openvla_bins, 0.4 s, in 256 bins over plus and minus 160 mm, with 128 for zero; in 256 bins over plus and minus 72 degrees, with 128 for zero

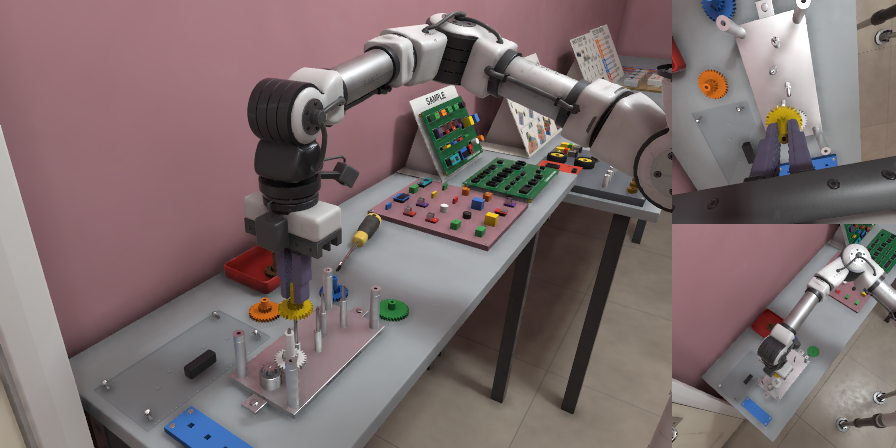R -51 82 639, 0 89 45, 81 26 -52, 10. Base. Camera 1275, 1 -90 -44

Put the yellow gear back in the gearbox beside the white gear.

128 133 131 128 128 128 0 128 128 128
